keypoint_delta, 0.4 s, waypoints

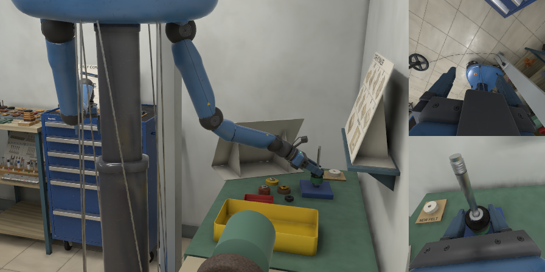R 501 644 1733, 86 50 -8, -10 0 -100, 52. L -555 562 1998, 0 100 0, 99 0 13, 94. Base. Camera 1568, 0 28 96, 100 -2 0

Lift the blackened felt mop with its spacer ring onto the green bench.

R498363492500500491498500500 L500500500 B500500500
